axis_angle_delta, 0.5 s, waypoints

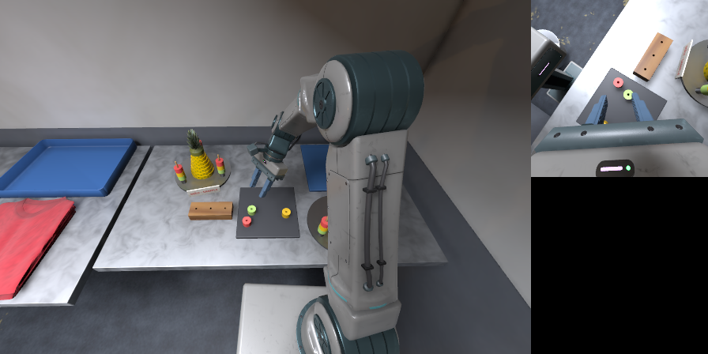R 438 194 167, -31 36 -88, 77 64 -1, 44. Base. Camera 1 153 715, 67 3 -75, 4 -100 0

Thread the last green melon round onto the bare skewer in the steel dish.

position: 0.7 3.0 -9.9; rotation: 0.76 0.48 0.43 1.8
base: 0.0 0.0 0.0
